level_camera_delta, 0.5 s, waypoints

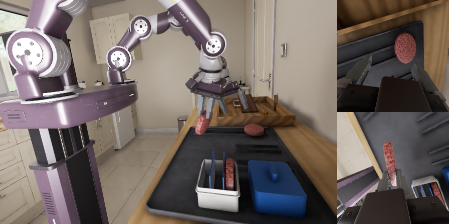R 108 149 589, -9 93 35, 82 27 -50, 19. L 298 208 839, 29 94 -15, 70 -32 -65, 94. Base. Camera 330, -2 22 97, 100 10 0

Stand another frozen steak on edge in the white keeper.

R464498334457467486481 L559542427503452525500 B500500500
